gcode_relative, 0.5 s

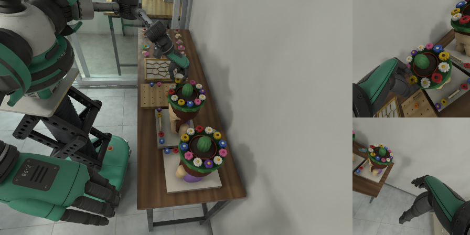R 367 -461 454, 0 0 -100, 100 0 0, 96, tips 15 -12 123, 21 106 124, 4 106 125, -13 107 122, -28 104 102. L 531 93 285, 0 -1 -100, -100 -2 1, 12, tips 16 -28 124, 16 -64 125, 6 -45 63, -10 -43 56, -22 -42 51. Base. Camera 510 -557 814, 4 63 -77, 99 6 10

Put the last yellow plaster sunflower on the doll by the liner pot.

T2 G91 G1 X-0.4 Y-0.1 Z-11.0 A0.0 B0.0 C0.0 S0.0
